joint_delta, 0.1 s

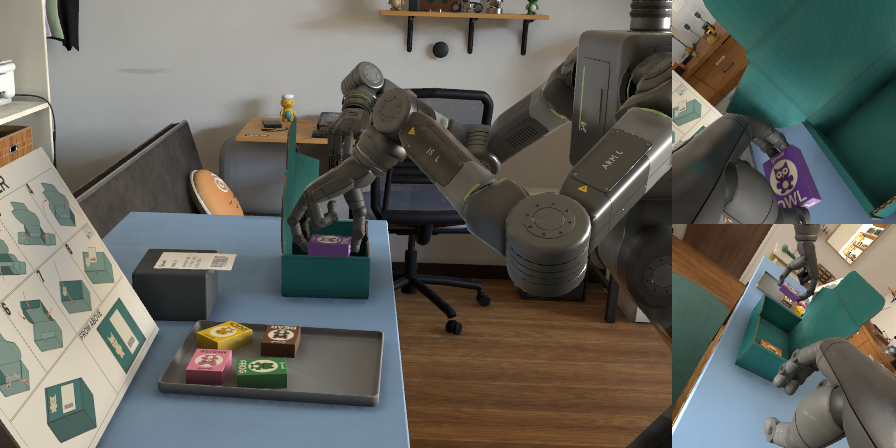R joints 39 38 -12 92 90 -95 -53, 463 -254 987, 4 24 -97, 16 96 24, 32, tips 15 24 124, 23 70 125, 6 70 125, -10 40 66, -21 39 59. L joints 50 38 -46 113 37 -89 47, 494 139 969, 0 1 -100, -100 9 0, 58, tips 15 -10 125, 24 -83 125, 6 -83 125, -10 -43 56, -22 -42 51. Torso joints 325. Base. Camera 456 1342 1341, 2 -96 -27, -100 -3 3

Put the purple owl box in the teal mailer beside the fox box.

R500500500500500500500501t499500501i500500500m500500500r500500501l500500500 L531413449474442453567485t500491499i500504500m500504499r500501500l501500500 B500500500
